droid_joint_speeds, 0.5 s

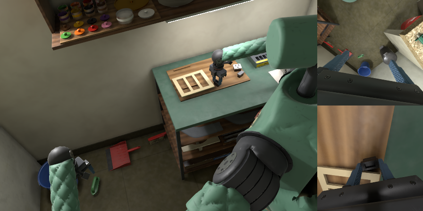R joints 26 70 -53 104 65 -70 -43, 608 -529 866, 1 0 -100, -96 26 -1, 45. L joints 28 68 -30 113 72 -97 32, 649 500 1094, 0 0 -100, 0 100 0, 110. Torso joints 886. Base. Camera 16 539 2076, 49 -43 -76, -76 -64 -12

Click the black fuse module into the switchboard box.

[0.04, 0.15, 0.07, 0.13, 0.13, -0.08, 0.02, 0.68, 0.00, 0.00, 0.00, 0.00, 0.00, 0.00, 0.00, 0.00, 0.000, 0.000, 0.000, 0.000]
